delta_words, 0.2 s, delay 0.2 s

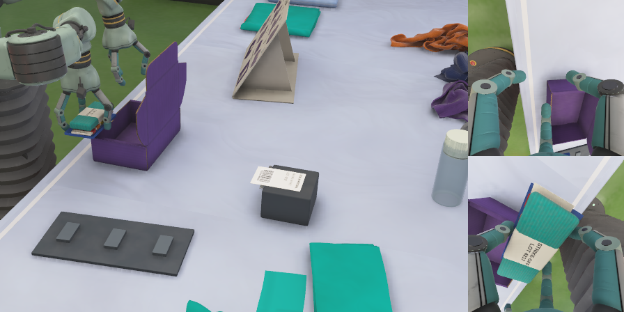R -348 730 1379, 0 100 -1, -96 0 28, 87, tips 0 -60 146, 38 25 146, -41 26 147. L -282 731 1671, 18 98 1, 95 -17 25, 70, tips 0 43 145, 37 -22 146, -37 -21 145. Base. Camera 1656, 1 51 86, 100 -3 0

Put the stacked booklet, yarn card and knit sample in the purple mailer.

R right 41 down 6 away 93 tipaway 1 cw 1 close 15t500515500i499491499m500492500 L right 0 tipaway 0 close 1t500500500i500500500m500500500 B500500500
